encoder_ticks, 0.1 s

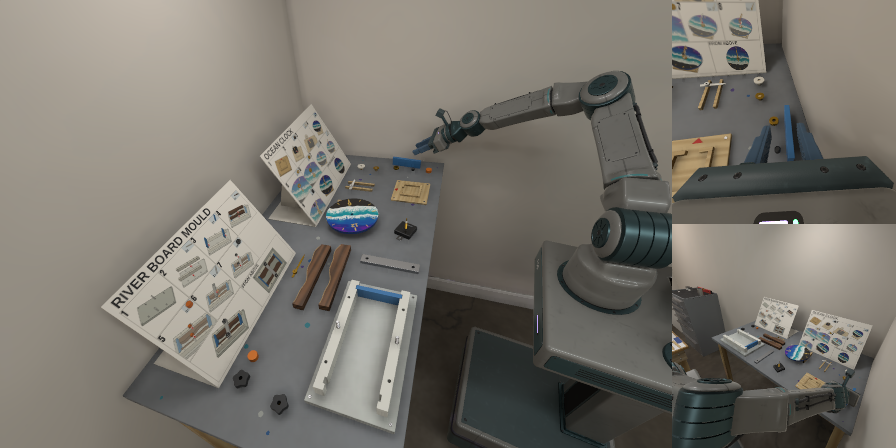R joints 83 62 56 87 -5 11 117, 616 -456 96, 82 -5 -57, 1 -99 10, 36. Torso joints 519. Base. Camera 384 656 704, 38 -65 -66, -90 -43 -9
2994,2750,2682,3041,1989,2172,3377,36,519,0,0,2048

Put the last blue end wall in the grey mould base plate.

3004,2770,2687,3031,1959,2174,3390,36,519,0,0,2048
